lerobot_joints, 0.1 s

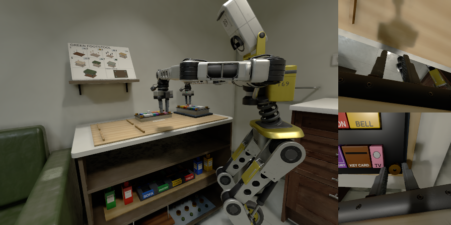R joints 83 75 -82 57 -92 90 -75, 411 -616 894, 0 0 -100, 83 -56 0, 30. L joints 93 5 -90 63 -88 92 16, 517 -4 926, 0 0 -100, -67 -74 0, 31. Torso joints 357. Base. Camera 318 870 1075, 19 -97 -18, -98 -18 -4
{"right_j1.pos": 83.2, "right_j2.pos": 75.4, "right_j3.pos": -82.1, "right_j4.pos": 57.0, "right_j5.pos": -92.1, "right_j6.pos": 90.1, "right_j7.pos": -74.7, "right_grip.pos": 28, "left_j1.pos": 92.8, "left_j2.pos": 5.1, "left_j3.pos": -89.8, "left_j4.pos": 63.0, "left_j5.pos": -87.6, "left_j6.pos": 92.0, "left_j7.pos": 15.8, "left_grip.pos": 28, "t1.pos": 357.1, "forward.pos": 0.0, "left.pos": 0.0, "turn_left.pos": 0.0}

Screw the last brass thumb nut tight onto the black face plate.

{"right_j1.pos": 82.6, "right_j2.pos": 75.4, "right_j3.pos": -81.2, "right_j4.pos": 57.0, "right_j5.pos": -92.4, "right_j6.pos": 90.3, "right_j7.pos": -103.8, "right_grip.pos": 28, "left_j1.pos": 92.8, "left_j2.pos": 5.1, "left_j3.pos": -89.8, "left_j4.pos": 63.0, "left_j5.pos": -87.6, "left_j6.pos": 92.0, "left_j7.pos": 15.8, "left_grip.pos": 28, "t1.pos": 357.1, "forward.pos": 0.0, "left.pos": 0.0, "turn_left.pos": 0.0}
